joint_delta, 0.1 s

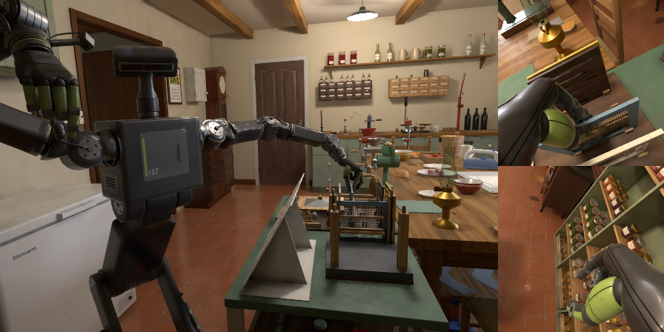R joints 10 116 25 110 111 -78 30, 374 -356 488, 0 0 -100, 100 0 0, 22, tips 15 21 124, 15 72 125, 6 43 74, -10 40 66, -21 39 60. L joints 34 93 -62 45 143 -48 -31, 324 761 156, 8 -24 -97, -86 -50 6, 1, tips 15 -36 125, 24 -52 126, 7 -53 124, -10 -41 58, -21 -40 53. Torso joints 441. Base. Camera 990 -547 514, -69 70 -17, 72 69 -4

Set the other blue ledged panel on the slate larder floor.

R499499502501499499501500t500500500i500500500m500500500r500500500l500500500 L598496416497483495503499t502485495i499504498m500503498r500500499l500499499 B500500500
